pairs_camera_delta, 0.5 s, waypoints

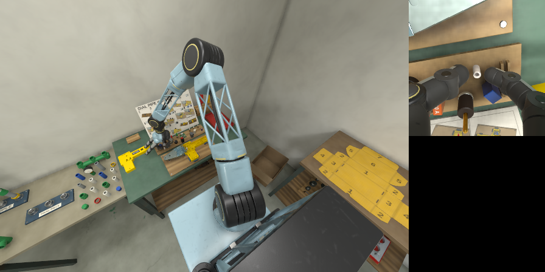R -299 80 1033, -7 65 76, -93 23 -28, 19, tips 0 -22 175, 30 124 158, 0 20 178, -30 124 157. Base. Camera 875, 0 -63 -77

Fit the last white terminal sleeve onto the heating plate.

position x=+0 y=+0 z=+1 rotation rx=+0.1 ry=-0.1 rz=+0.0 grip=-9 thumb thumb_x=+0 thumb_y=+5 thumb_z=+1 index index_x=+0 index_y=+1 index_z=-1 middle middle_x=+0 middle_y=-4 middle_z=+1 ring ring_x=+0 ring_y=+0 ring_z=-1
